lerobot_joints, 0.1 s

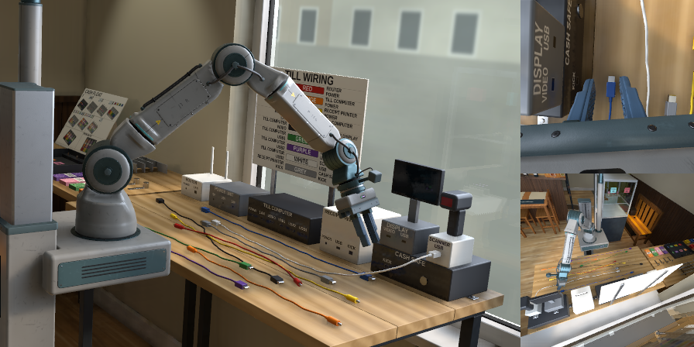R joints 27 42 -1 90 -35 32 82, 595 -364 926, 16 -44 -88, -98 -15 -10, 29. Torso joints 521. Base. Camera -694 -1531 1410, 61 77 -19, 79 -61 7
{"j1.pos": 27.1, "j2.pos": 41.6, "j3.pos": -1.3, "j4.pos": 90.4, "j5.pos": -34.9, "j6.pos": 31.6, "j7.pos": 82.2, "grip.pos": 26, "t1.pos": 520.9, "forward.pos": 0.0, "left.pos": 0.0, "turn_left.pos": 0.0}

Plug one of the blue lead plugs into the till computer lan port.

{"j1.pos": 22.3, "j2.pos": 43.7, "j3.pos": -5.4, "j4.pos": 91.8, "j5.pos": -34.6, "j6.pos": 31.2, "j7.pos": 91.3, "grip.pos": 26, "t1.pos": 520.9, "forward.pos": 0.1, "left.pos": 0.0, "turn_left.pos": 0.0}
